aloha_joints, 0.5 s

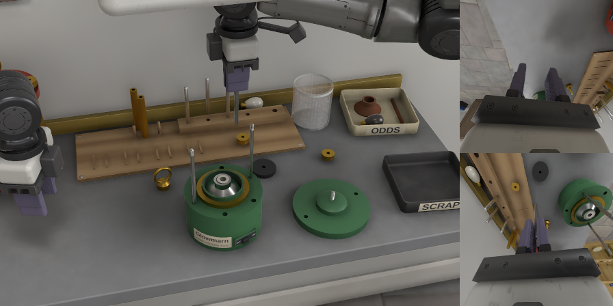R joints 18 22 -65 110 25 -96 -24, 301 -53 193, 1 1 -100, -100 -2 -1, 6. L joints 13 62 -87 120 19 -59 -28, 150 290 131, 0 0 -100, 96 -29 0, 36. Torso joints 643. Base. Camera -558 140 786, 74 -16 -65, -21 -98 0
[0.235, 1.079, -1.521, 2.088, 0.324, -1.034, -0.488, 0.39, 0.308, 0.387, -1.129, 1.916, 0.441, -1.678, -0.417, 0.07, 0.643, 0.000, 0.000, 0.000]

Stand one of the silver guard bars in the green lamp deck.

[0.234, 1.079, -1.521, 2.088, 0.323, -1.034, -0.487, 0.39, 0.442, 0.376, -1.443, 2.025, 0.493, -1.687, -0.939, 0.04, 0.643, 0.000, 0.000, 0.000]
